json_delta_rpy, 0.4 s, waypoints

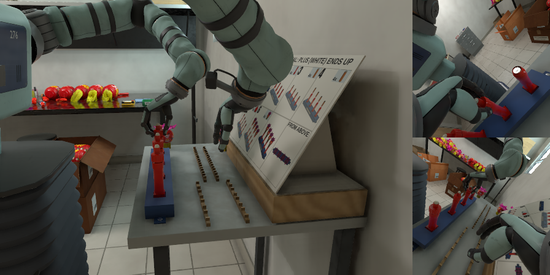R 520 -70 932, -24 1 -97, 4 100 0, 30, tips 13 18 105, 18 60 105, 4 61 105. L 391 150 902, 0 -2 -100, 100 -3 0, 18, tips 13 -25 104, 18 -55 105, 4 -56 105. Base. Camera 405 -629 1107, 14 95 -28, 99 -15 0

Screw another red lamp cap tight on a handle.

{"right": {"position": {"x": -0.1, "y": -0.2, "z": 0.0}, "thumb": {"thumb_x": 0.1, "thumb_y": -0.5, "thumb_z": 0.0}, "index": {"index_x": 0.0, "index_y": -0.5, "index_z": 0.0}, "middle": {"middle_x": 0.0, "middle_y": -0.4, "middle_z": 0.0}}, "left": {"position": {"x": 0.2, "y": -1.1, "z": 0.5}, "rotation": {"roll": 1.0, "pitch": -0.3, "yaw": -47.3}, "grip": 0.03, "thumb": {"thumb_x": 2.1, "thumb_y": -22.5, "thumb_z": -9.4}, "index": {"index_x": -1.1, "index_y": 16.0, "index_z": -5.7}, "middle": {"middle_x": 0.5, "middle_y": 7.7, "middle_z": -2.6}}, "base": {"forward": 0.0, "left": -0.1, "turn_left": 0.0}}
